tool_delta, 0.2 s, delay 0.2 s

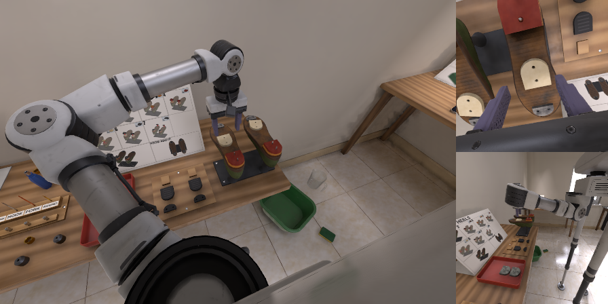R -4 403 440, 0 100 0, -94 0 -35, 65. Base. Camera 608, 0 76 65, 100 0 0

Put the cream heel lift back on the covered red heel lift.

R497505510500500500500 B500500500
